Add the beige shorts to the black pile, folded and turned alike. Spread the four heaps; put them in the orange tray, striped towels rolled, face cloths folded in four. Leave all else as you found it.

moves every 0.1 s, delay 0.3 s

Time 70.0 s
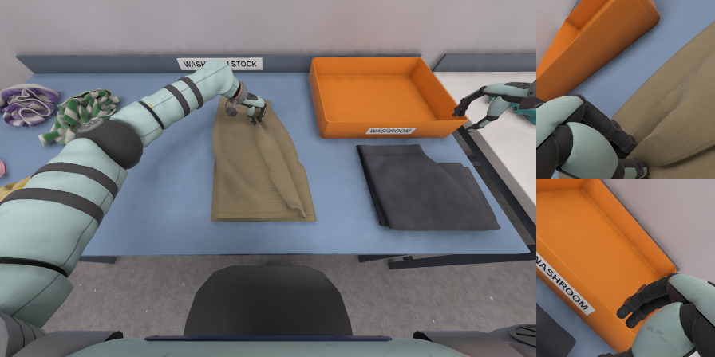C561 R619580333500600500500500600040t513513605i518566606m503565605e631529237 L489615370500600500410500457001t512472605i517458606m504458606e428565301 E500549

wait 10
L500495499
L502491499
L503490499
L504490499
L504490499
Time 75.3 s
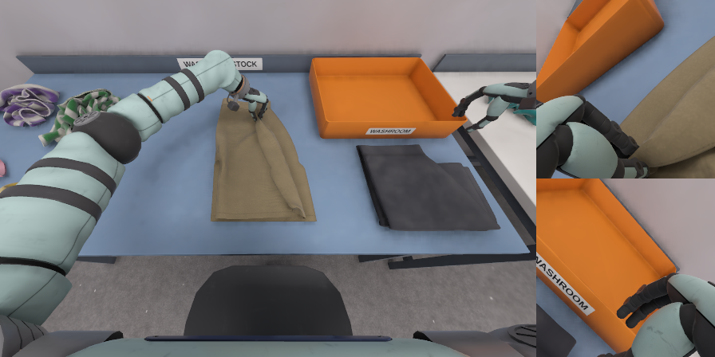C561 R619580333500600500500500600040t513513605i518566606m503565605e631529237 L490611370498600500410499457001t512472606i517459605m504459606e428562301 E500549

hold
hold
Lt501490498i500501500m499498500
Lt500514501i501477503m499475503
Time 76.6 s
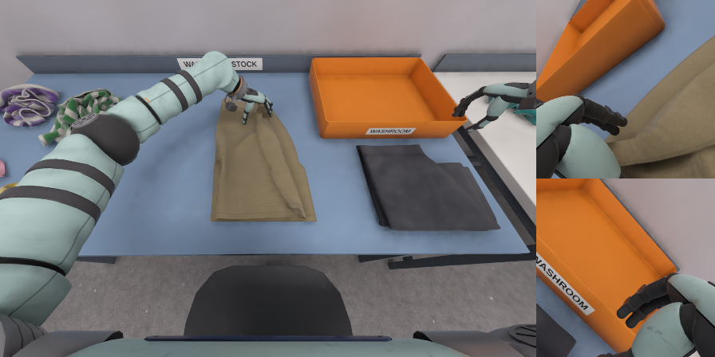C561 R619580333500600500500500600040t513513605i518566606m503565605e631529237 L490611370500600500410500457081t512510603i518412605m503412606e428563301 E500549

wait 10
L498497497501500497500
L497496496503501494500
L497496497503502493500
L497495497503502492500
L497496496503502492500e490506496
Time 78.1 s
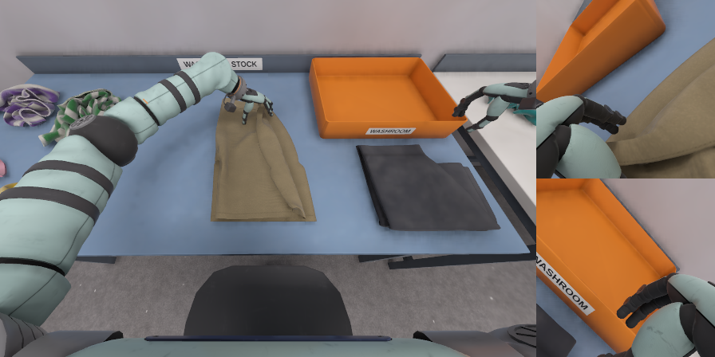C561 R619580333500600500500500600040t513513605i518566606m503565605e630529237 L490611370503600501410503457081t512511603i518411604m503411606e426563301 E500549

L497496496503501493500
L498496496502501493500
L497495497503502493500
L497496497503502493500
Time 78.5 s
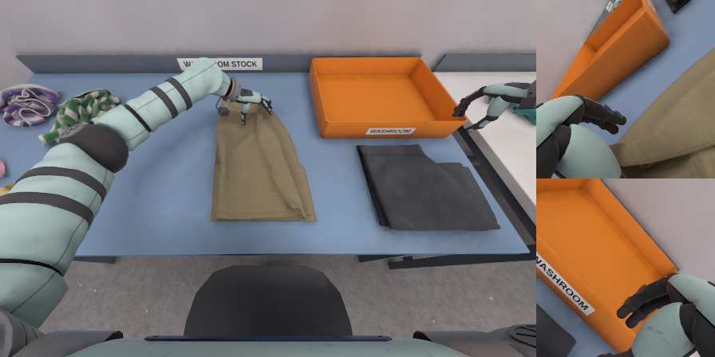C561 R619580333500600500500500600040t513513605i518566606m503565605e631529237 L489610369514599506410515460081t512511603i518411604m503411606e421566299 E500549

L498496496503502493500
L497496496503502493500
L497496497503502493500
L497496497503502493500
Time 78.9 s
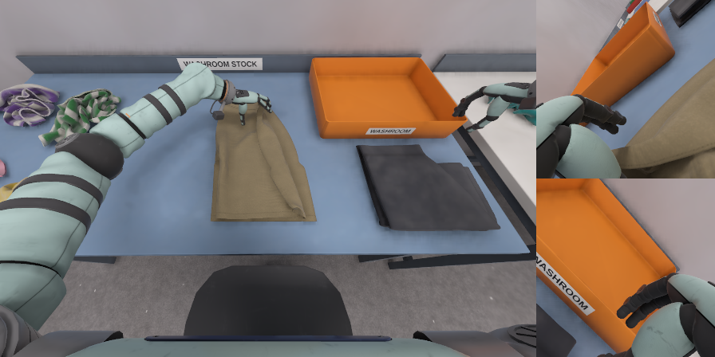C561 R619580333500600500500500600040t513513605i518566606m503565605e631529237 L489608368523597509411525463081t512511603i518411604m503411606e417570297 E500549

L497496496502502492500
L498496497502501492500
L498496497503501493500
L497496496503502493500
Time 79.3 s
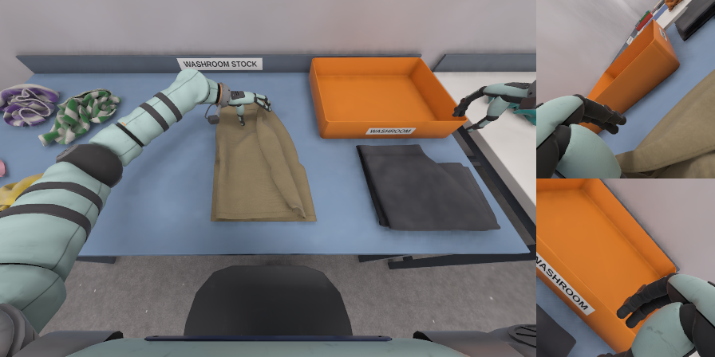C561 R619580333500600500500500600040t513513605i518566606m503565605e631529237 L488607367535593513413537467081t512511603i518411604m503411606e414574294 E500549

L497496497503502494500
L498497498502501496500
hold
hold
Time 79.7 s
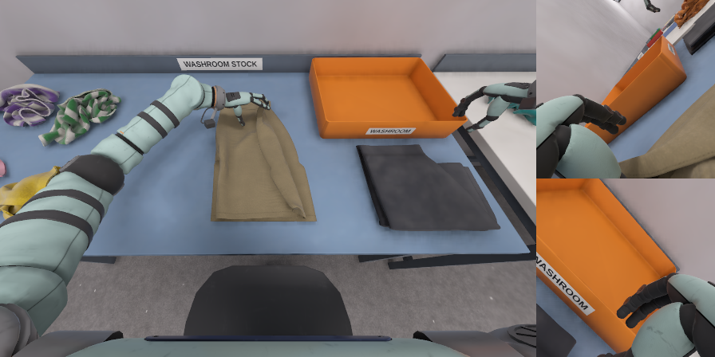C561 R619580333500600500500500600040t513513605i518566606m503565605e631529237 L488606366545588515417548471081t512511603i518411604m503411606e413579291 E500549

hold
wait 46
L502499504500498500500
L504500510500496500500
L504500512500496500500
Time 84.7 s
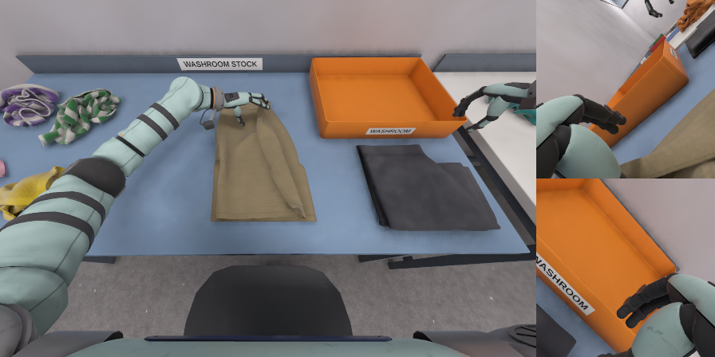C561 R619580333500600500500500600040t513513605i518566606m503565605e631529237 L488605366547587516418550472081t512511603i518411604m503411606e413580291 E500549

L504500511500496500500
L505500511500496500500
L505500511501496500500
L504500511501496500500
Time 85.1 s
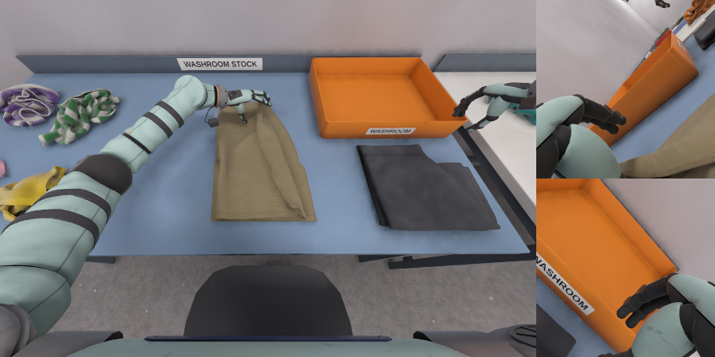C561 R619580333500600500500500600040t513513605i518566606m503565605e631529237 L490606371546587518419550468081t512511603i518411604m503411606e416580292 E500549

L504500510500496500500
L506499506
L507499501
L507499499501499500500
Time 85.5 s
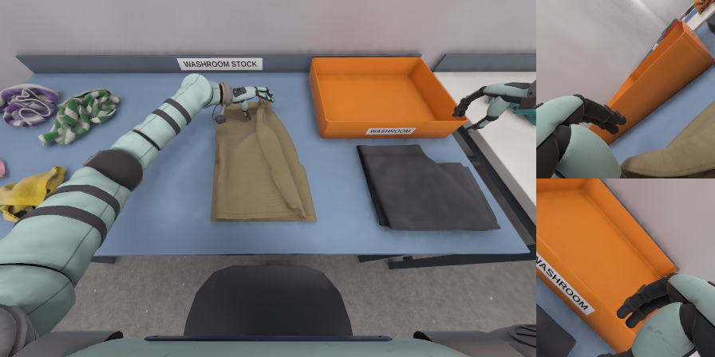C561 R619580333500600500500500600040t513513605i518566606m503565605e631529237 L492607376545587521421550464081t512511603i518411604m503411606e422579294 E500549

L507498499
L507498498
L508499498
L508499498
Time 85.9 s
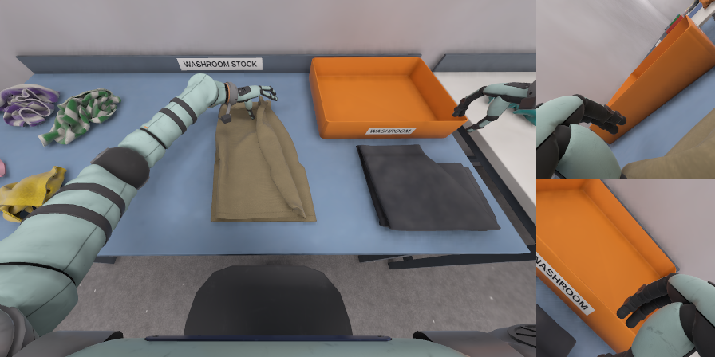C561 R619580333500600500500500600040t513513605i518566606m503565605e631529237 L495607378545587522422550462081t512511603i518411604m503411606e425578295 E500549

L507499499
L507499499
L507499498
L507498498
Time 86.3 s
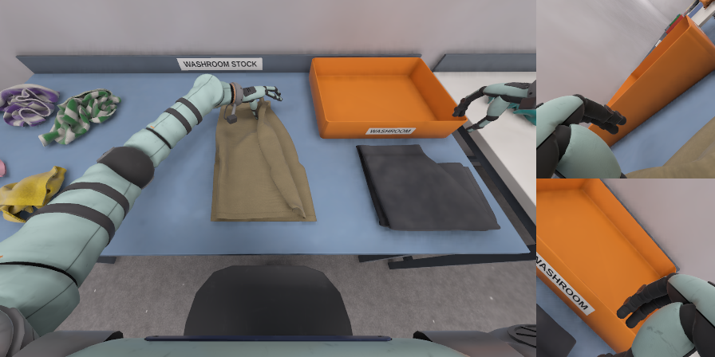C561 R619580333500600500500500600040t513513605i518566606m503565605e631529237 L499608378545587522422550462081t512511603i518411604m503411606e428578296 E500549

L507498497
L508498496
L508498496
L508497497
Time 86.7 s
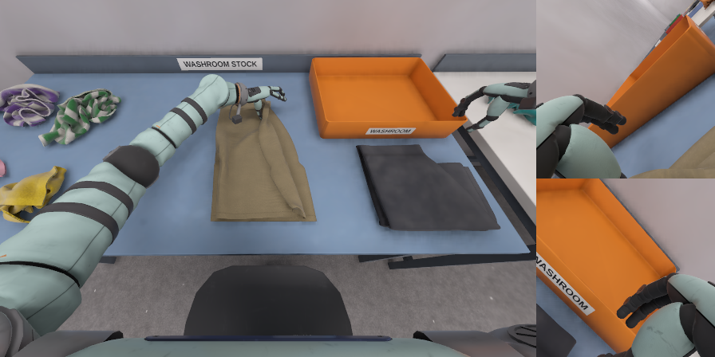C561 R619580333500600500500500600040t513513605i518566606m503565605e631529237 L503608378545587522422550462081t512511603i518411604m503411606e430578296 E500549

L508497497
L507498497
L507498497e506496502
L508498496e506496503
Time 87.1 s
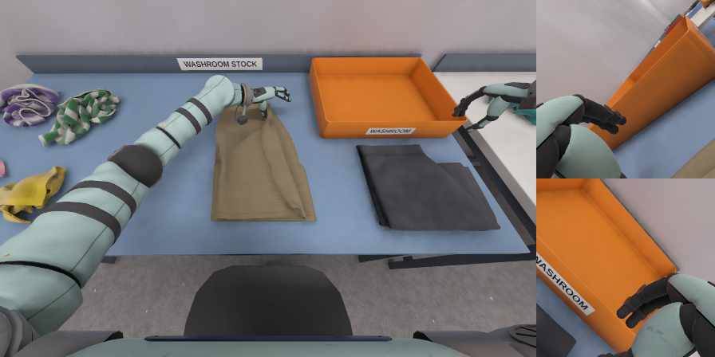C561 R619580333500600500500500600040t513513605i518566606m503565605e631529237 L507608377545587522422550462081t512511603i518411604m503411606e432578297 E500549

L507497496
hold
hold
hold
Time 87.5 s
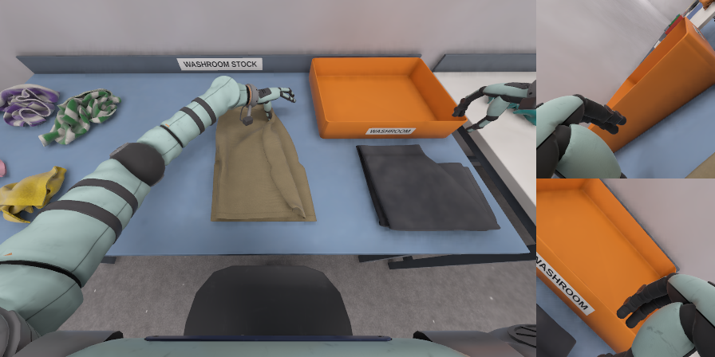C561 R619580333500600500500500600040t513513605i518566606m503565605e631529237 L511608376545587522422550462081t512511603i518411604m503411606e434577297 E500549

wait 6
L500498499
hold
L499498498
hold
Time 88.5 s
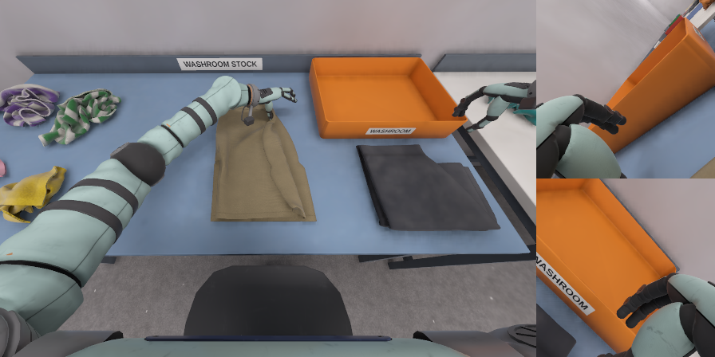C561 R619580333500600500500500600040t513513605i518566606m503565605e631529237 L511608376545587522422550462081t512511603i518411604m503411606e434577297 E500549

hold
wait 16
L503498496500501500500
L506498493500502500500
L507499492
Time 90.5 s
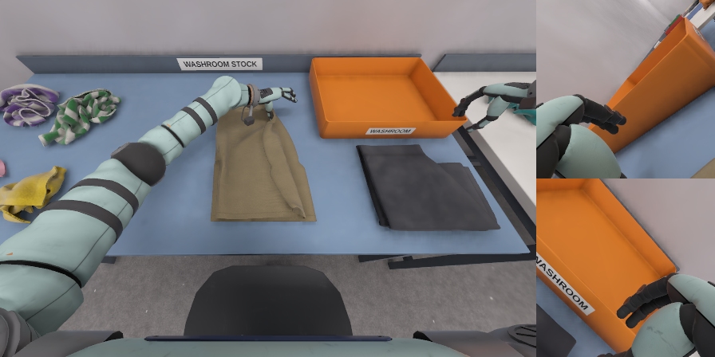C561 R619580333500600500500500600040t513513605i518566606m503565605e631529237 L511608376545587522422550462081t512511603i518411604m503411606e434577297 E500549

L507499492500501500500
L507499493500502500500
L507498493500502500500
L507498492500502500500
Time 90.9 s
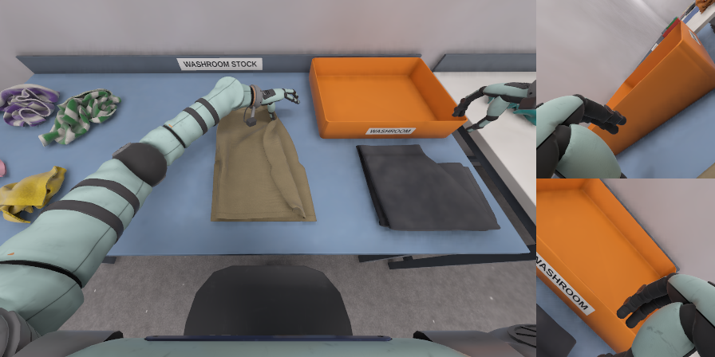C561 R619580333500600500500500600040t513513605i518566606m503565605e631529237 L514608374545587521421550464081t512511603i518411604m503411606e435577297 E500549

L507498492
L505499491500501500500
L503499489500502500500
L503499489500502500500
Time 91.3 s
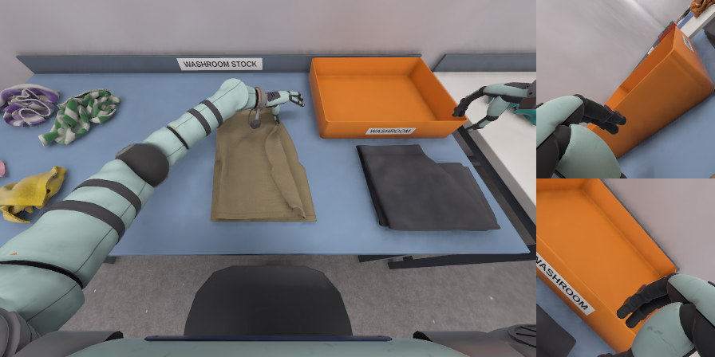C561 R619580333500600500500500600040t513513605i518566606m503565605e631529237 L517608371546587520420550466081t512511603i518411604m503411606e436577297 E500549

L503499489
L503498489499501501500
L503498489499502501500
L503499489500502500500
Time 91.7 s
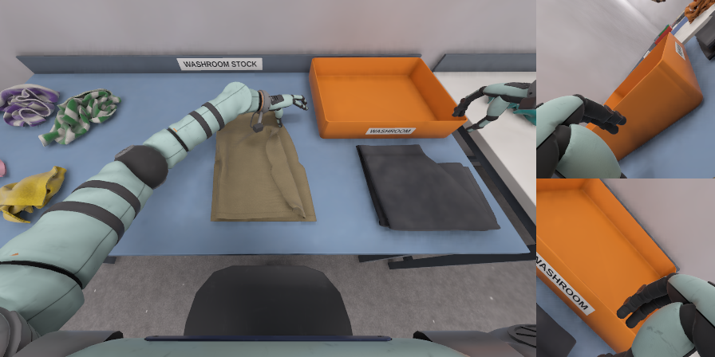C561 R619580333500600500500500600040t513513605i518566606m503565605e631529237 L520608367546587519419549468081t512511603i518411604m503411606e435578297 E500549

L502499489500502500500
L503498489500502501500
L503499489
L503499489500501500500
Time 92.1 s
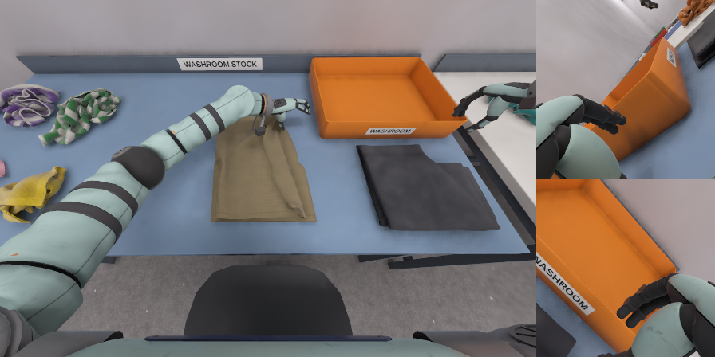C561 R619580333500600500500500600040t513513605i518566606m503565605e631529237 L522609363545588517418548469081t512511603i518411604m503411606e433579296 E500549

L503498488499502501500
L503498488499502501500
L502499489500502501500
L502499489500503501500
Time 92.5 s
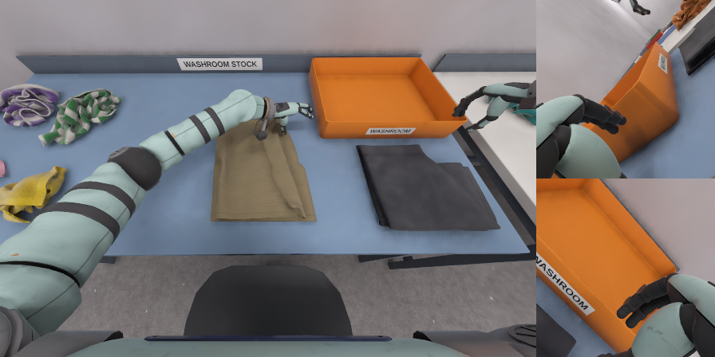C561 R619580333500600500500500600040t513513605i518566606m503565605e631529237 L523609359545588516417548471081t512511603i518411604m503411606e431579296 E500549

L502499488500503500500e499498501
L502498488500502500500e498498501
L502498489500502501500
L503499488499503501500
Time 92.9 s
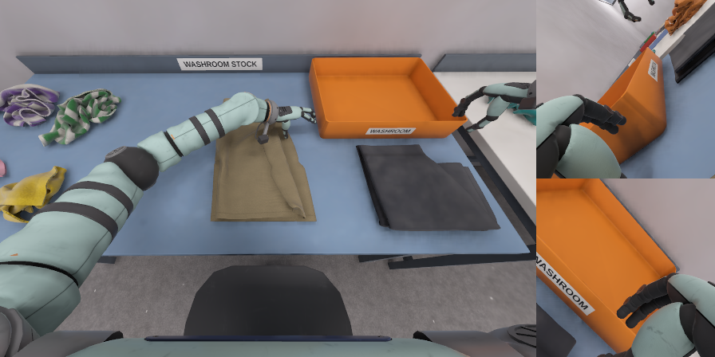C561 R619580333500600500500500600040t513513605i518566606m503565605e631529237 L525609354544589514415546473081t512511603i518411604m503411606e430579296 E500549

L503498488
L502498488500502500500
L502498489500503501500
L502499488
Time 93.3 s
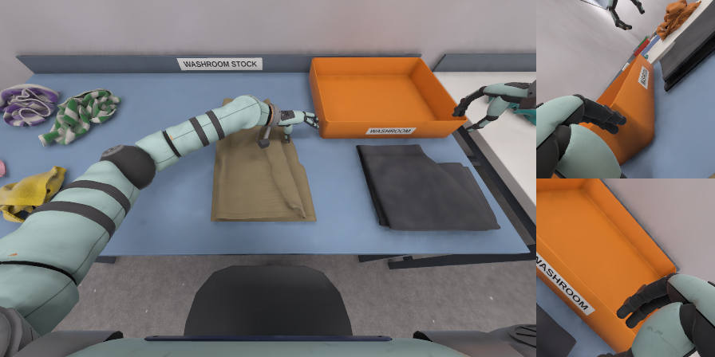C561 R619580333500600500500500600040t513513605i518566606m503565605e631529237 L526610350543589512414545476081t512511603i518411604m503411606e429578296 E500549

L503499488500502501500
L503498489500503501500
L502498489
L502499488499502500500
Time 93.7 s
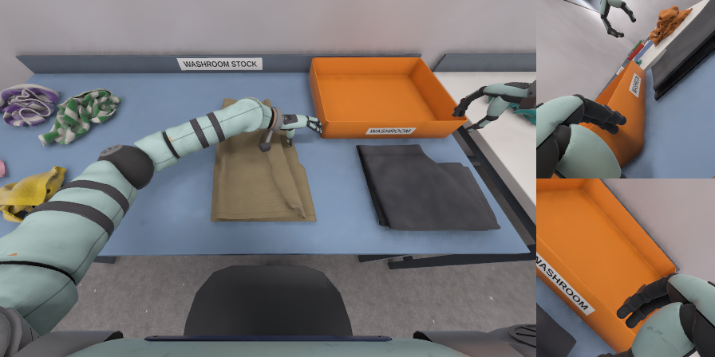C561 R619580333500600500500500600040t513513605i518566606m503565605e631529237 L527609345543590511413544479081t512511603i518411604m503411606e428578296 E500549

L502499489499503501500
L501498493
hold
hold
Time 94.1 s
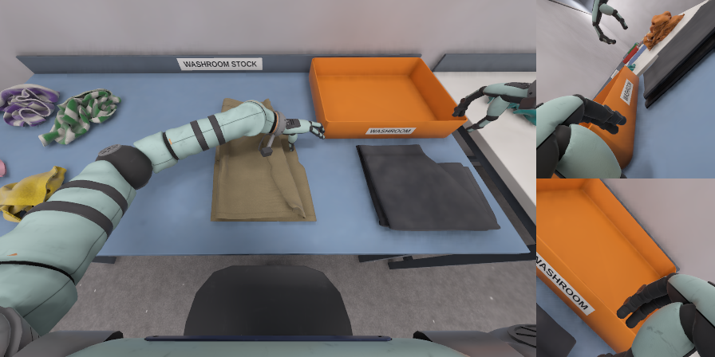C561 R619580333500600500500500600040t513513605i518566606m503565605e631529237 L529610340542590509412543481081t512511603i518411604m503411606e427578296 E500549

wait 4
L496491498
L493483497
L492480498
L492480498
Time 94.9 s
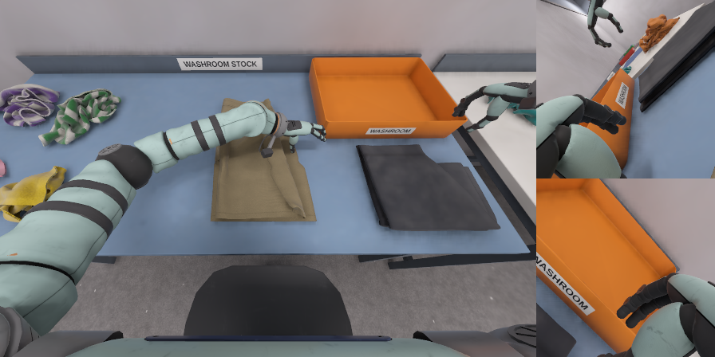C561 R619580333500600500500500600040t513513605i518566606m503565605e631529237 L529610339541591508411542483081t512511603i518411604m503411606e427577296 E500549

L492479497
L490481497
L481487494500499500500
L471492491500498501500e472491494
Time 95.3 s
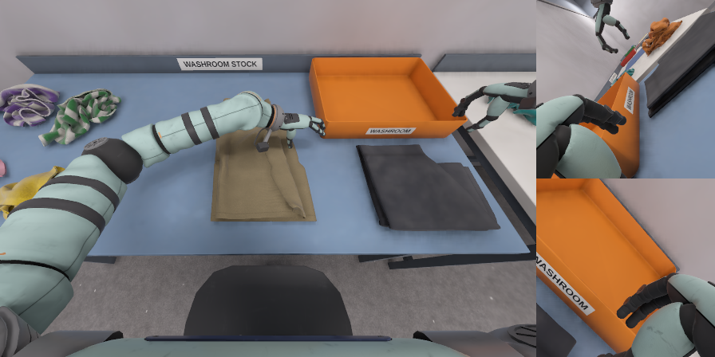C561 R619580333500600500500500600040t513513605i518566606m503565605e631529237 L526602338541591508411542483081t512511603i518411604m503411606e423573297 E500549

L466494489500497501500
L465495489499497501500
L466496489499498501500
L466496489499498502500
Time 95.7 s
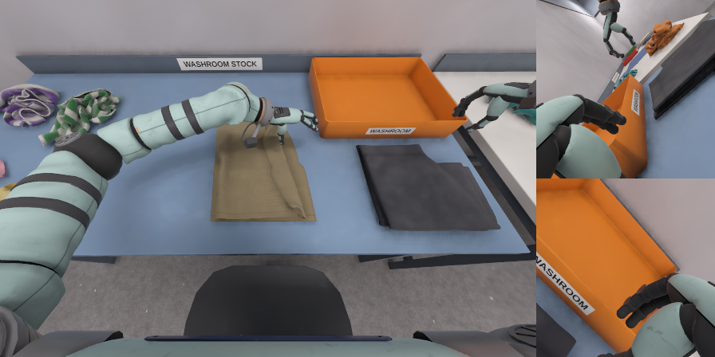C561 R619580333500600500500500600040t513513605i518566606m503565605e630529237 L518597336540591509411541481081t512511603i518411604m503411606e414569296 E500549

L466495489499497502500
L466495490499497501500
L466496489499498501500
L466496489499498502500
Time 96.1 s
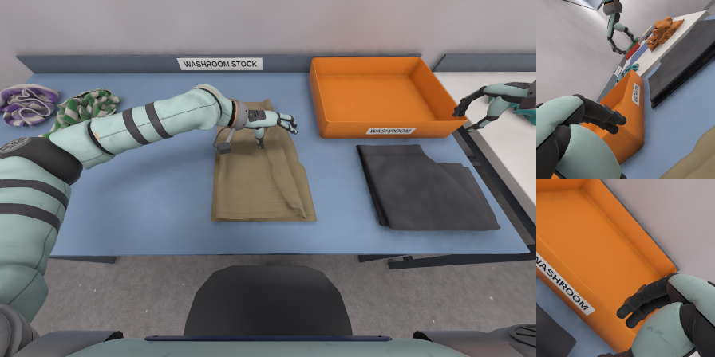C561 R619580333500600500500500600040t513513605i518566606m503565605e631529237 L503595332538592510411540477081t512511603i518411604m503411606e401565290 E500549

L466496489499497502500
L466495489500497501500
L466495490500498501500
L466496490499498501500
